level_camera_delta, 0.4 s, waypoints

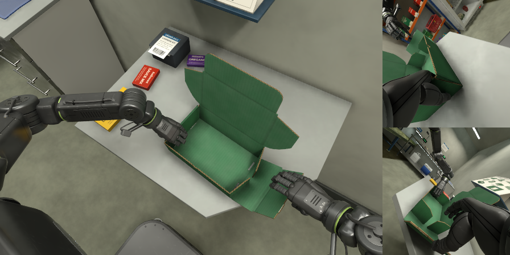R 176 613 124, -17 93 32, -69 -34 64, 58, tips 13 5 104, 18 75 105, 4 76 105, -11 76 102, -23 76 91. L -124 726 338, 4 97 25, -83 -11 55, 4, tips 12 -45 102, 16 -61 105, 4 -63 104, -11 -64 102, -23 -73 92. Base. Camera 751, -7 89 46, 100 8 0

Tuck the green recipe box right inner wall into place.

R542568461507495508498t500500500i500498500m500498500r500499500l500500500 L500500500500500500496t506468476i501519495m500504499r500504499l500500500 B500500500
